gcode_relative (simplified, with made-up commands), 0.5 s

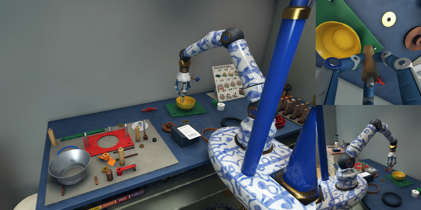R 583 72 166, 0 1 -100, -17 99 1, 17, tips 0 -15 145, 15 9 146, -14 8 146. Base. Camera -411 661 686, 82 -34 -47, -39 -92 0

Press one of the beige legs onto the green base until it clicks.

G91 G1 X64.4 Y-102.4 Z-1.3 A0.0 B0.0 C0.0 S29.6
